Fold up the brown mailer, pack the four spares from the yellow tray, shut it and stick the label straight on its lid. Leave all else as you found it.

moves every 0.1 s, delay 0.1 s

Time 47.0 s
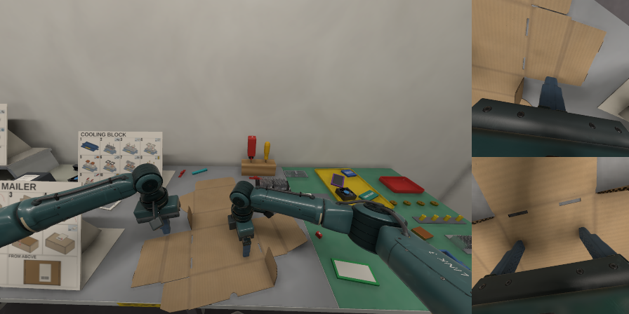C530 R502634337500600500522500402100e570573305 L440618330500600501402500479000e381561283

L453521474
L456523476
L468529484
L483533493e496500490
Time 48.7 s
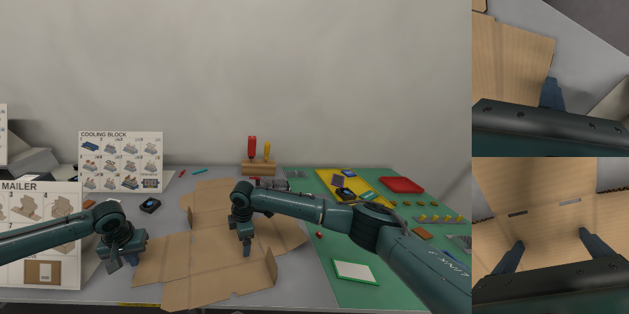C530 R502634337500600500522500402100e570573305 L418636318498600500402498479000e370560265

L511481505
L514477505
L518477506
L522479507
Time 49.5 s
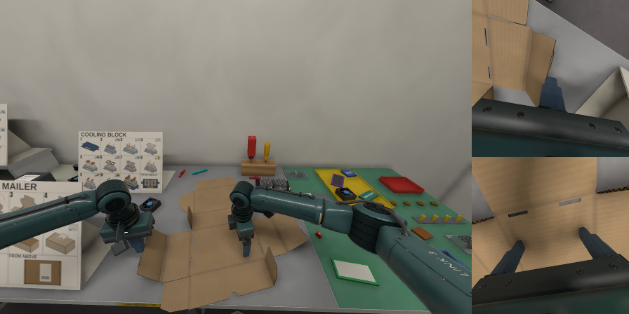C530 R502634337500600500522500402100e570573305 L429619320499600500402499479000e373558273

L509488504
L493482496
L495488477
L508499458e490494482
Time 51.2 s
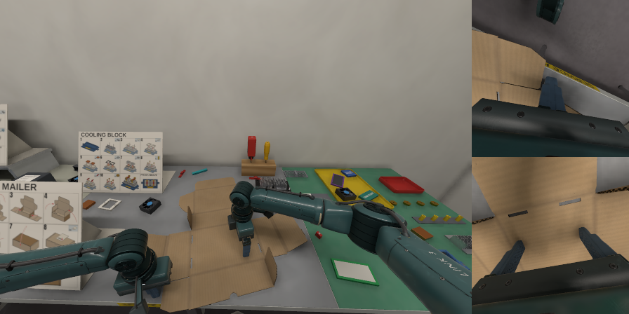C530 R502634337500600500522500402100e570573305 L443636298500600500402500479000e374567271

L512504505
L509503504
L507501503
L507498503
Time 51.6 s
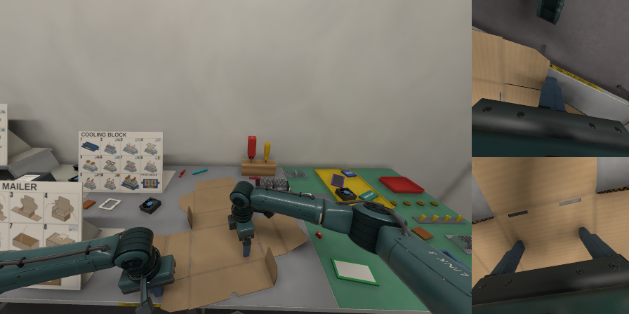C530 R502634337500600500522500402100e570573305 L445636299498600500402498479000e376568274

L507493503
L508487504
L511482504
L513479504
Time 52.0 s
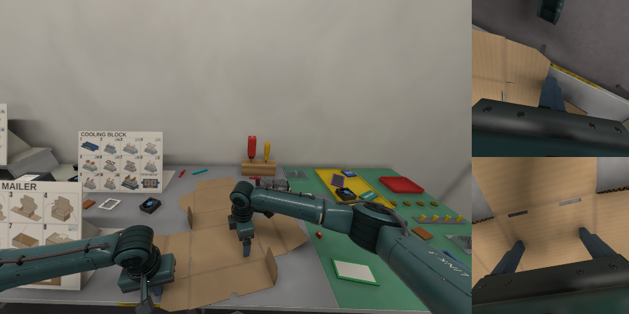C530 R502634337500600500522500402100e570573305 L446633299498600500402498479000e377567275

L517478505
L521479506e510496517
L526483507
L531488508
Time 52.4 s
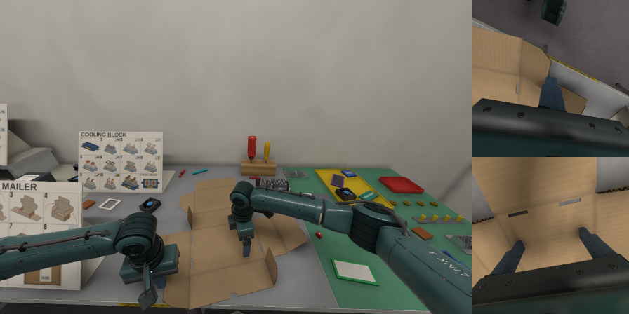C530 R502634337500600500522500402100e570573305 L450624300498600500402498479000e379565279

L534495509
L534498509500500499500
L530507508
L526515508
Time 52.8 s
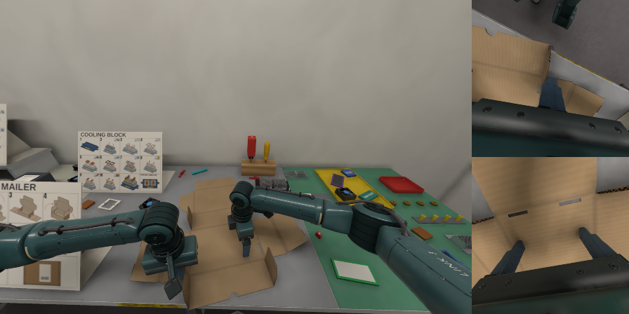C530 R502634337500600500522500402100e570573305 L463621302499600500402499479000e389568289

L521521506
L517523505
L512524504
L508523504
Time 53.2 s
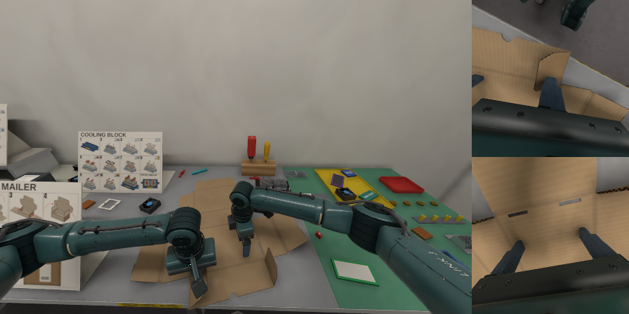C530 R502634337500600500522500402100e570573305 L472628304500600500402500479000e397574294

L504521503e504506500
R501516500500500500460 L502518502
R502503502500500500460 L501513502
R503489505500500500460 L500509502
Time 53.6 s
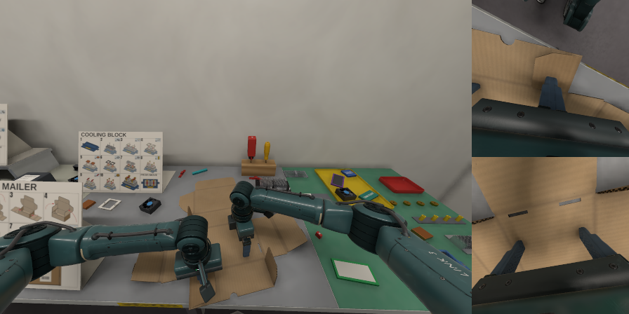C530 R502634337500600500522500402099e570573305 L474634305500600501402500479000e400576295

R504475510500500500460 L498494501
R504465514501500500460 L495477500
R503468520500500500460 L489464498
R501474525500500500460 L487463500
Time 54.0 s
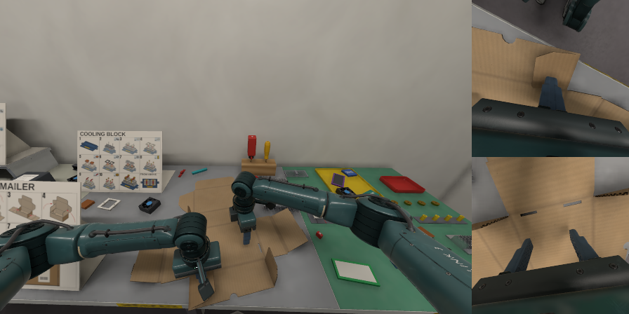C531 R503626340500600500522500402064e571569305 L473630304500600500402500479000e399574294

R500479530500500500460 L496474520
R500482532500500500460 L508487540500500500540
R500483534500500500463 L512500543500500500540e518495514
R500484535502500500500 L509507534500500500540e514497510
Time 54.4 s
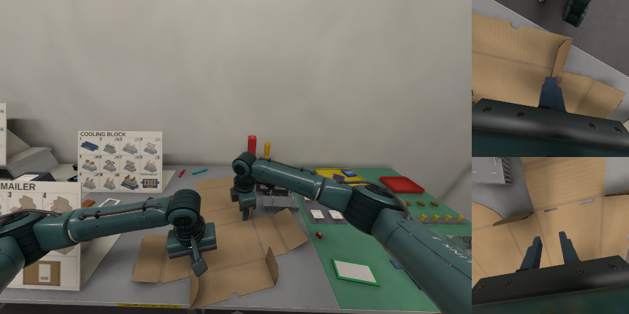C531 R504616351500600500522500402028e566563308 L472619312500600500402500479001e399569296

R502490538508500501500 L506511526500500500540
R506498544515501503500 L506512524500500500540
R508508545517501504500e503500500 L506515522501500500540
R508515540515501503500 L504517518501500500540
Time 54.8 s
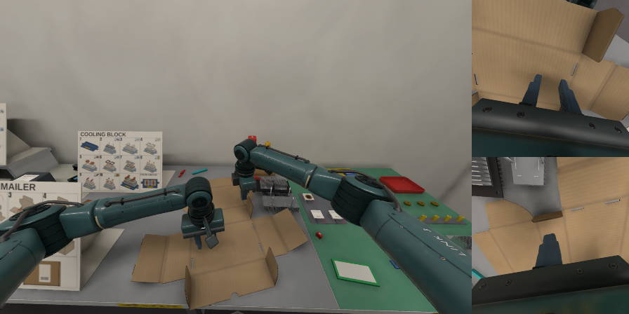C531 R505612370497599513521513403000e561559310 L476623325500600500402500479041e405569300

R506526527510500502500 L503518512500500500540
R504535514504500501500 L501518506500500500535
R503528501 L501519503
R503510493 L500519501
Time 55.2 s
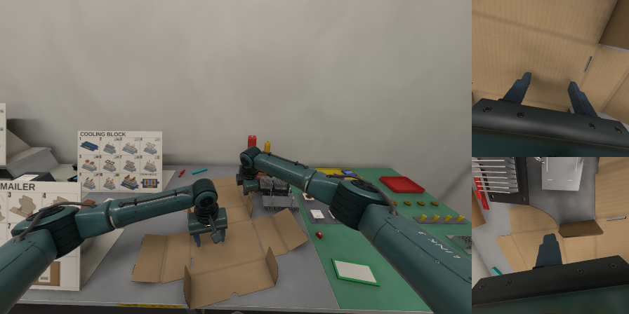C531 R508621379495597523520524405000e559562309 L477629330500600500402500479073e408571300

R503494488 L500517500
R503487486 L500516499
R503484484 L500514500
R504486482 L500517500
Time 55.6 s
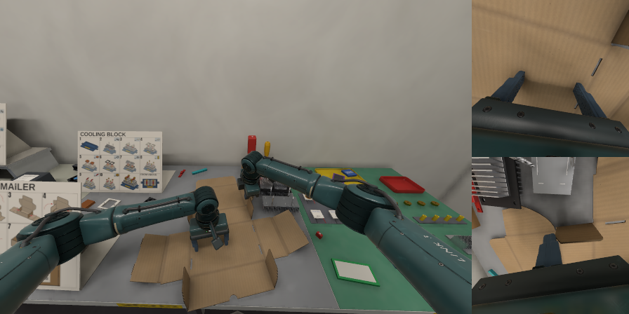C531 R509621375495597524520525405000e564563309 L477635330500600500402500479090e408574300

R504488479500500500500 L500518500
R505491478501500500500
R505495476502500501500e524497495
R505498475502500501500
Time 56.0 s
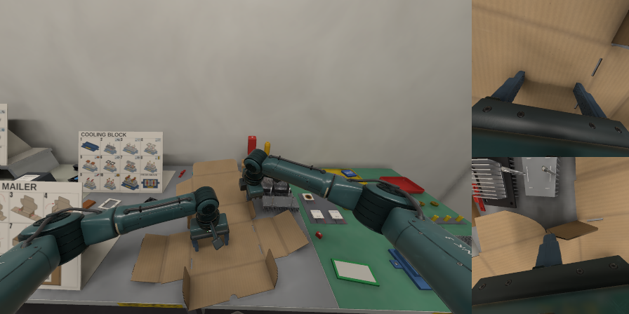C530 R510615368495596527520527406000e573562308 L477636331499600500402500479090e409574300

R505502474503500501500
R505506475503500501500
R505510478
R505512480500500500500
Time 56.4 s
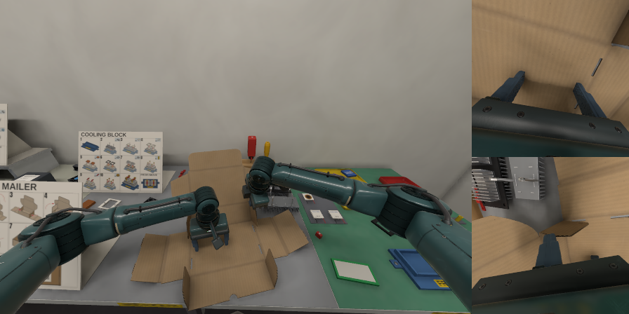C530 R512613358493594534519534408000e583562305 L477636331499600500402500479090e409574300

R504514483497500499500
R504516485493500498500
R503516488488500498500
R503515490486500498500
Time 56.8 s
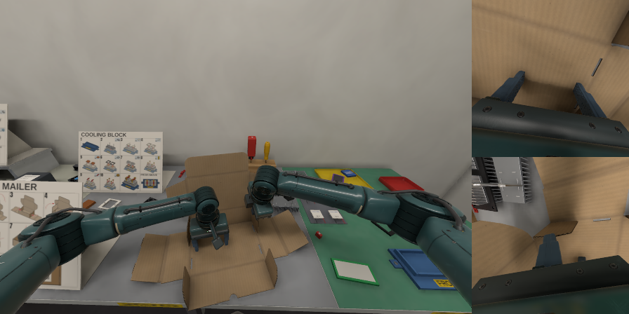C530 R514616350495595530520530407000e586564303 L477635331499600500402500479090e409574301

R503513492485500497500
R502512493486500497500
hold
R502512495
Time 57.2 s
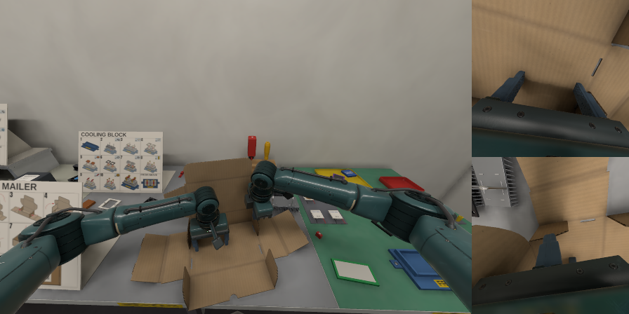C530 R515617347497599515520516403000e583563304 L477635331499600500402500479090e409574300

R502512496496500499500
hold
hold
L504499493500500499460
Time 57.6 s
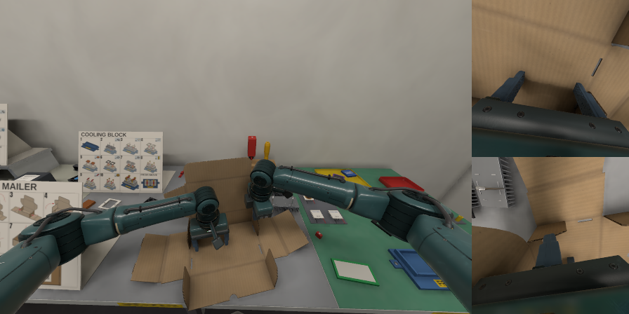C530 R515617347497599513520513403000e583563304 L477635331499600500402500479090e409574300

L510482485500500499460e499492503
L520474475500500500460
L527477469500500500460
L532488464500500500460
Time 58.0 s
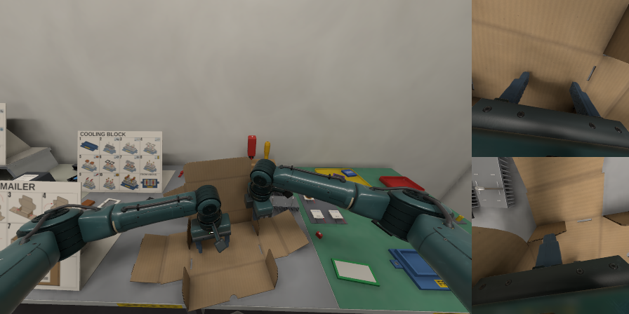C531 R515617346497599512520513403000e583563304 L481629325500600500402500479070e409572301

L533494463500500500460
L535498462500500500460
L537501465499500500460
L540504467499501500465
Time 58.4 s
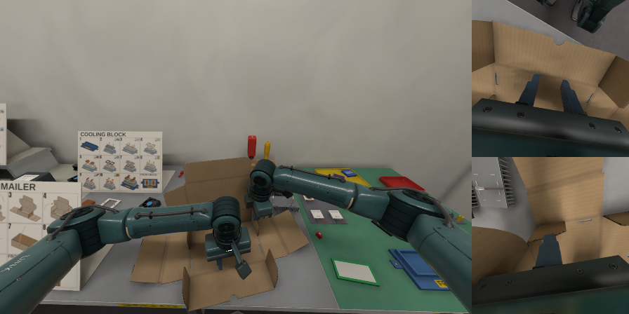C531 R515617346497599512520513403000e583563304 L494626309500600501402500479034e419575304

L542505471e542509503
L543506477e543506502
L543507484
L541507494
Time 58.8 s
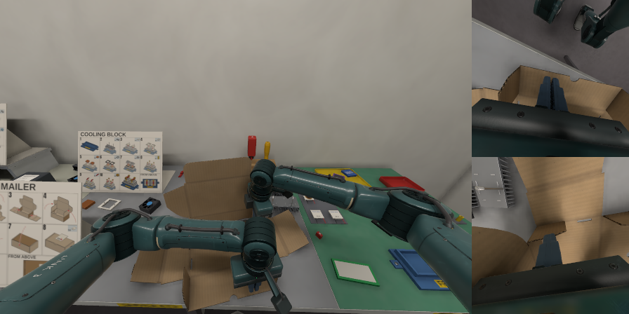C531 R515617346497599512520513403000e583563304 L511627297500600500402500480000e437579305

L536506503
L521503511
L506500514501500500500
L498493514506500500500
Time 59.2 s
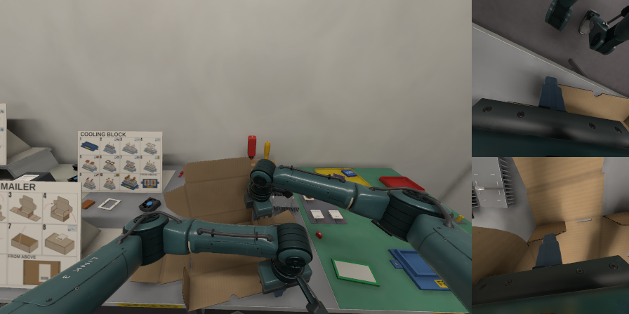C531 R514617346497599512520513403000e583563304 L525629297499600500402499480000e450579304

L497487512510500501500
L496484516514500503500
L495484521516499504500
L494486524516499504500
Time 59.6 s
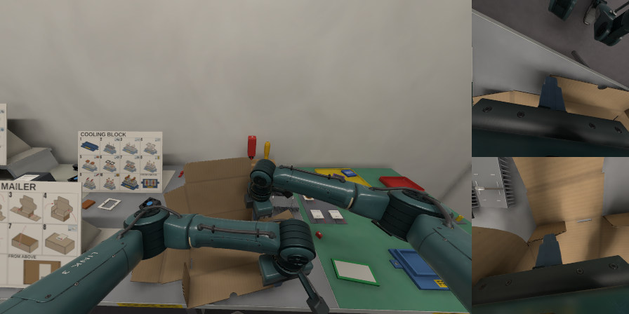C530 R515617346497599513520513403000e583563304 L525624301498599514402500481000e452574306

L494490527516499504500
L493494527515499504500e501486505
L493498526514499503500e500486505
L493500526513499503500
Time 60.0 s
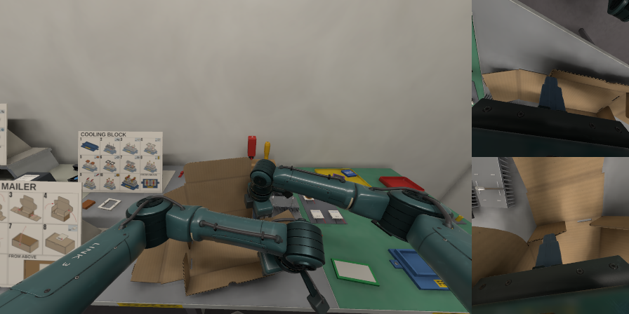C530 R515617346497599513520513403000e583563304 L523618310493594534402500480000e453568308

L493501526512499503500
L493502525511500503500
L493503525510500503500
L493507523508499503500
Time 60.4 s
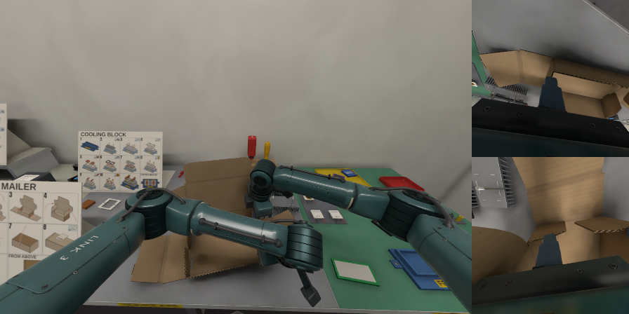C530 R515617346497599513520513403000e583563304 L521616318491587549402501480000e453565310

R502511496497500499516 L493509520505499502500
R503511491492500498500 L495510515502500502500
R504511485486501497532 L496510510
R504511482483501497500
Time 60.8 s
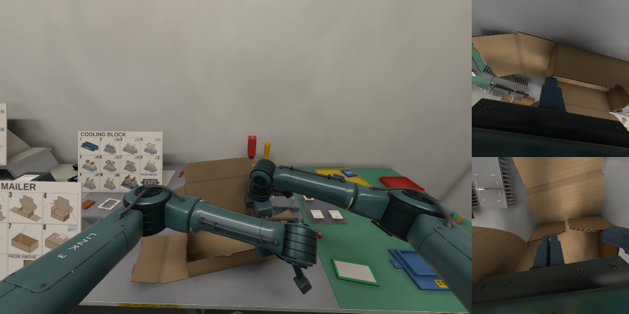C531 R515617346498599511520511403007e582563304 L520616324489583555402501480000e453564310

R503510486485500497525 L497509506
R503510487488500497500
R503511489491500498500
R503512491495500499500
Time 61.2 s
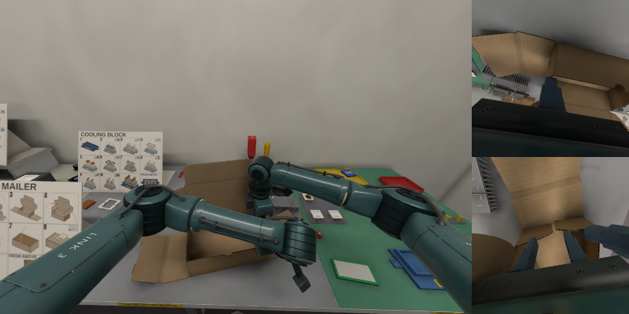C530 R516616341502600495519494402050e580563305 L520616325489583555402500480000e453564310

R502513491499500500500
R502514493502500501500
R502513493503499501500
hold
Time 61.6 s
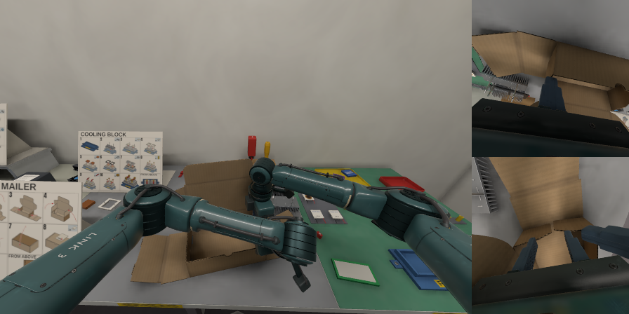C530 R516617340500600500519500402050e582564304 L520616325489583555402500480000e453564310

R502512495497500499500
hold
hold
R502511496 L490493492496500499500
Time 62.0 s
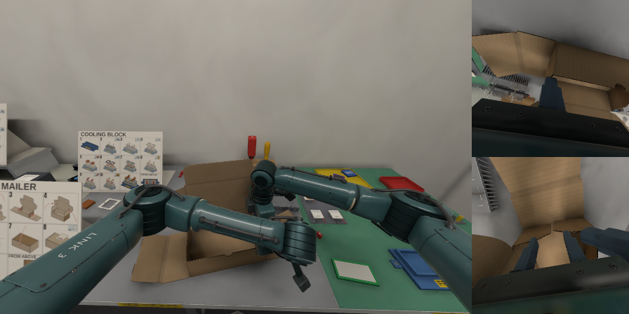C530 R516617340500600503520503402046e583564304 L520616325489583555402500480000e453564310

R502511496498500499508 L481478481493500499500e482484506
R501511496498500499500 L467475483494500498500e469470509
L454485492497500498500e453472507
L446496501e443486501
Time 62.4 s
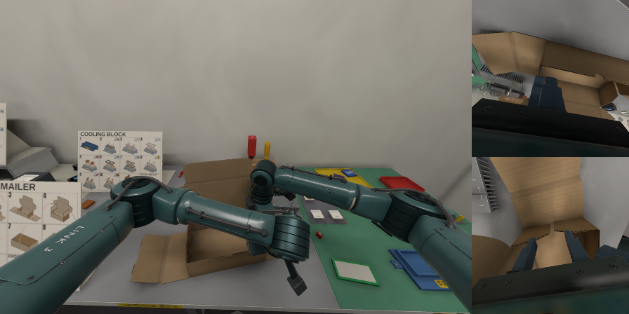C531 R516617339500600502520502402052e583564304 L513609319491586550402501481000e445558312

L445499503499500498500e441495494
L445500504e440496489
L444500504499500499500e437493484
L445500504499500499500e439492478
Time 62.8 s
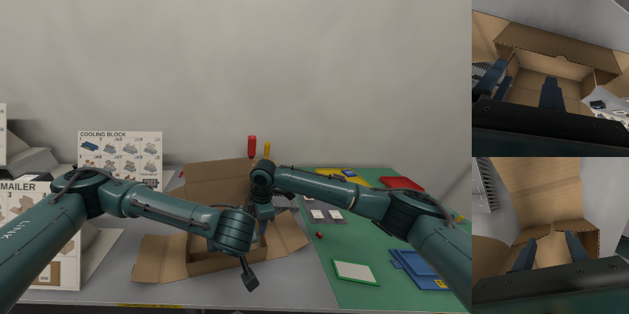C531 R516617339500600502520501402052e583563304 L490608320493587549402503481000e421554310

L445500503499500498500e439494470
L445500504e438499463
L445501504500500499500
L446504504500500499500
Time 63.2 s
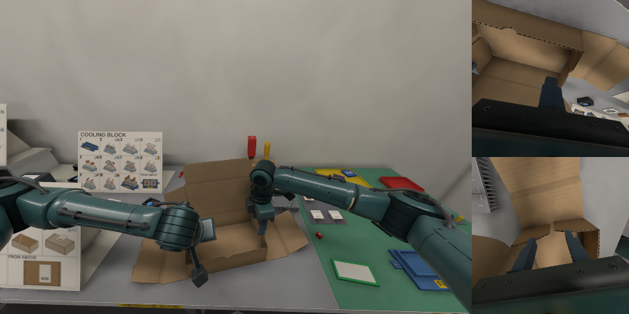C531 R516617339500600501520501402052e583564304 L468608322496588548402506481000e395552298

L445507503500499499500
L445511503500499499500
L447513503500500499500
L448516504500500499500
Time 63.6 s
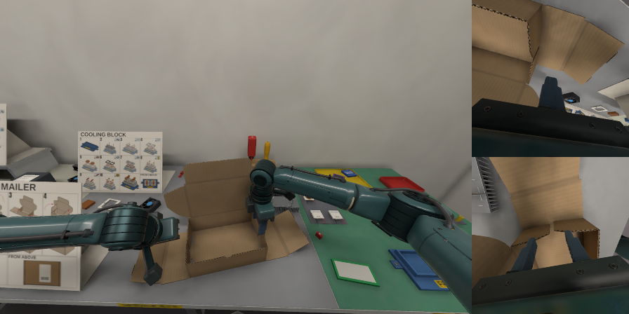C531 R516617339501600501520501402052e583564304 L445611323497588548402508480000e375551277

L448518504500500499500
L450521503500500499500
L454524503500500499500
L472532502
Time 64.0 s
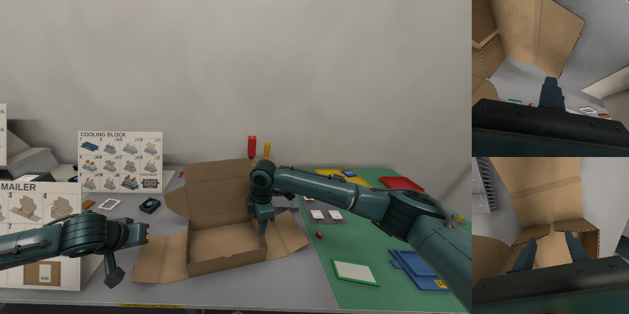C531 R516617339501600501520501402052e583564304 L424618324499588548402509481000e365549256

L492536502500500499500
L511522503501500497500
L520500505502500494500
L524487505502500493500
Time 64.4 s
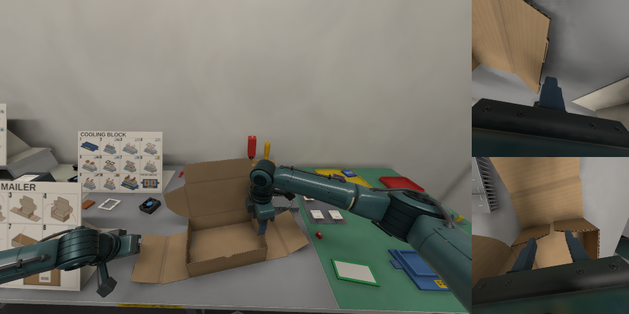C531 R516617339501600501520501402052e583564303 L419629325502587549403513481000e365551254

L527485505501500493500e503499511
L530488506500501495500e505499518
L527491507
L523497505
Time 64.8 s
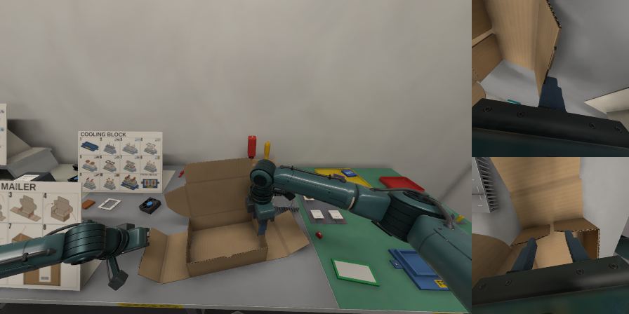C531 R516617339500600501520501402052e583564304 L429623327509586550404521481000e367551260

L517503503
L510511502
L507517501
L507510501
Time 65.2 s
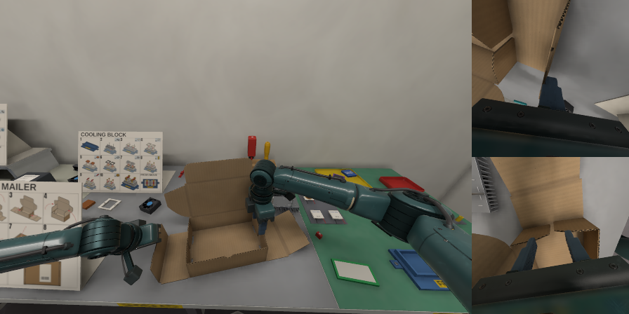C530 R516617339500600502520501402052e583564304 L434624329509586551404521481000e369553265

L511492504499500500510
L516480504500500500507
L519478505500500500516
L521481505500500499500
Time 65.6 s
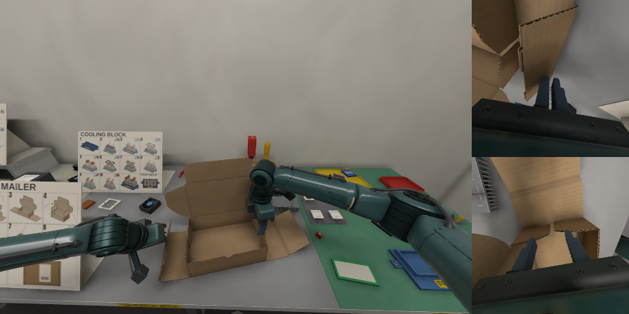C531 R516617339501600501520501402052e583564304 L438622329508586550404520481003e370553268

L522485506501500497529
L523491506501500496500e508498516
L521496506501500496537
L521502506501500495500
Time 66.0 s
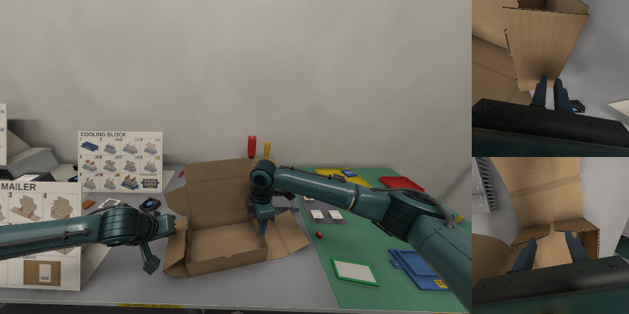C530 R516616339501600502520501402052e583563304 L448616331511586550405524481023e374552276

L521505506501500495525
L518508505
L515508504500500499512
L510507503500500502500
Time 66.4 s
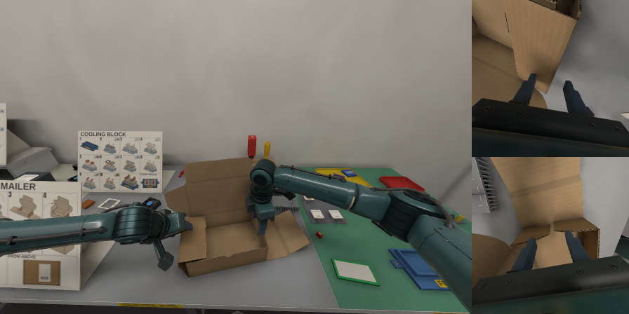C531 R516616339500600501520501402052e583563304 L455617332516584551406529481052e377554280

L506505502499500504500
L502503501
hold
hold
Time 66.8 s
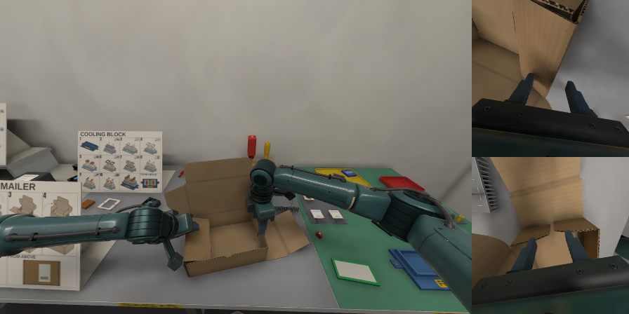C531 R516616339500600501520501402052e583563304 L458618333514585551405527481058e380556284

L508503502499500505500
L515506504498500508496
L514511504497500510500
L505514502498500510494
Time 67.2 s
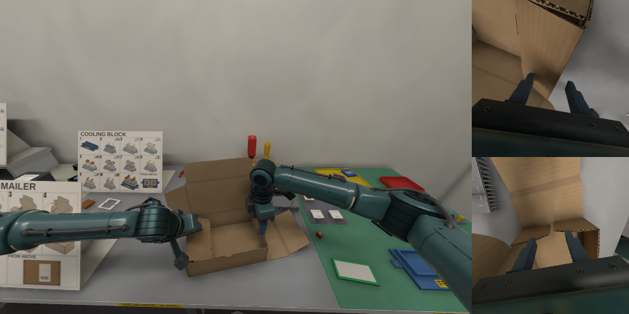C531 R516616339501600501520501402052e583563304 L461619334509586550404521481054e385557289

L500516501498500510500
L497516500498500510493e515502512
L495515500497500510500
L493513500498500510491
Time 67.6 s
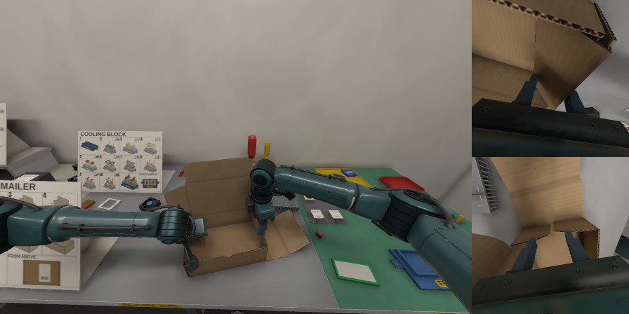C531 R516616339500600501520501402052e583563304 L462626334495588547402505481042e393558296

L492510499498500509500
L491508499498500508482
L490507498498500506500
L488505498499499504500
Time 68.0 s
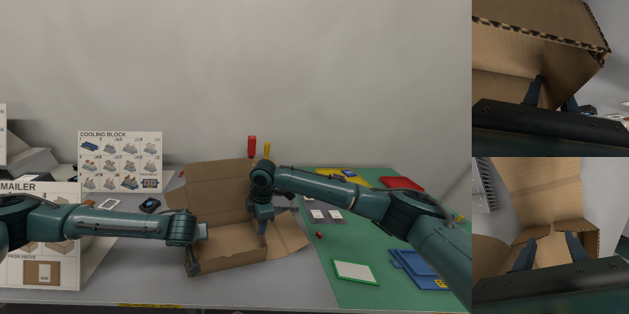C531 R516616339500600501520501402052e583563304 L460629333486588546402494481024e396559297

L489504499
L490504499499499502495
L491507500
R502513498 L494510500
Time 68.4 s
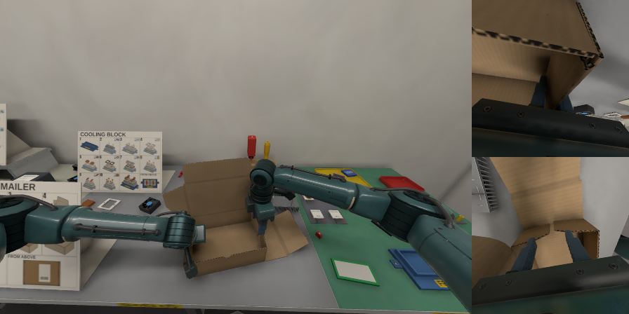C531 R516616339500600501520501402053e583563304 L457629333485588545402493481015e394559297

L495512500
L495512500
L495514500
L495515500
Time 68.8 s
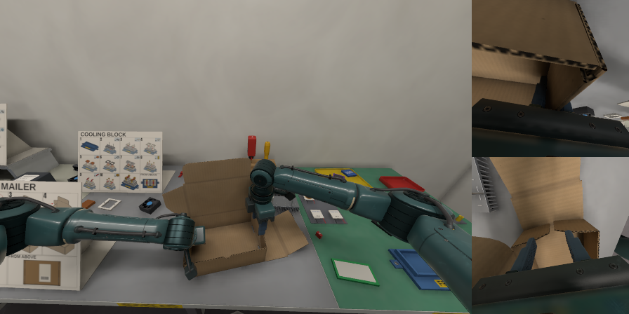C530 R516617339500600501520501402053e583564304 L457631333485588545402493481014e394561297

L495515501
hold
hold
R506496497499503501460 L495513501
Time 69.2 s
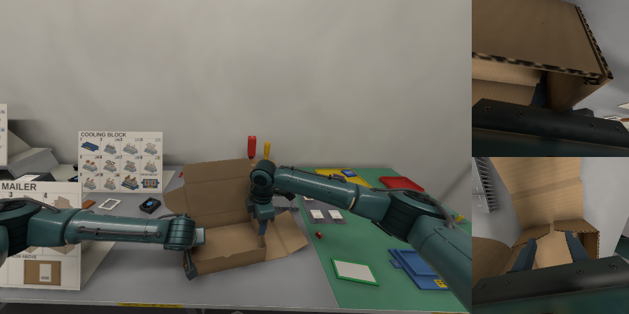C530 R516617339500600502520502402052e583564304 L457633333485588544402493481014e395561297

R512483496499508503460e517491495
R517483501501517507460 L494512501
R520494507502526509460 L494512501502501502503
R523504510502530511466
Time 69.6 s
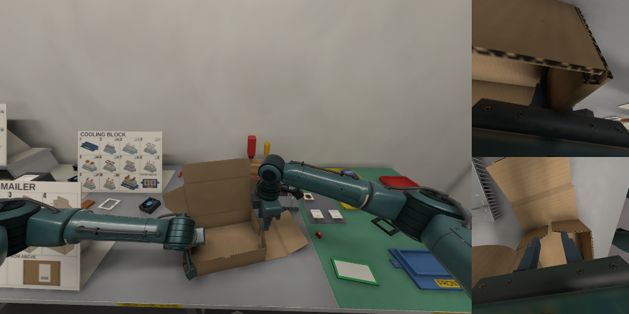C530 R521611338494600503503503400029e592562300 L457633333485589543402493481014e394561296

R524507512502530511500
R525507512502530511500 L496512501502500501500
R525507512502530511500
R525506512502530511500
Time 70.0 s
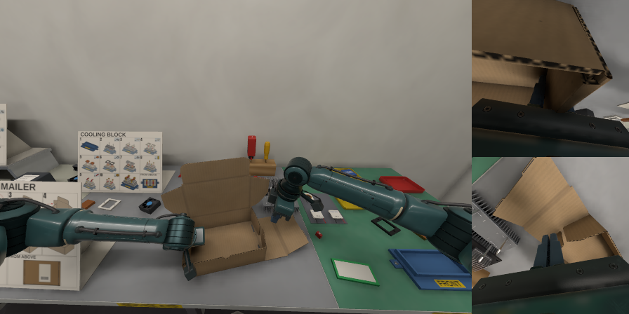C530 R532614342481598511460503409000e604566290 L457633332484589543402492481017e394561296

R526506512502530511500
R526507512502531511500
R526507512502530511500e519501477
R526507513502530511500e518500477
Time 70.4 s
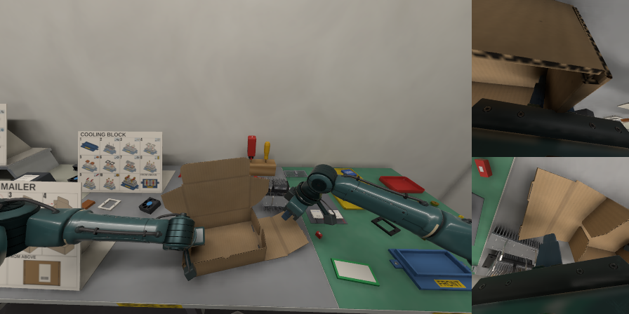C530 R541616346474594522428497430000e610567282 L456633332484589543402492481017e394561296

R527507513502530511500e516500478
R524508511503530511500
R521512510503529510500
R511525506501518506500
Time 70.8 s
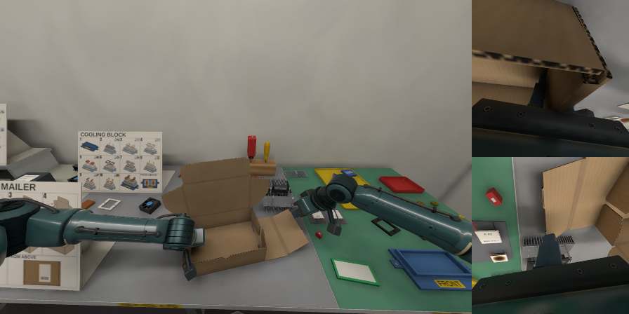C530 R552618351472588538407485467000e617568273 L456633332484589543402492481017e394561296

R502535504500507503500
R489522500
R481500497
R476487496
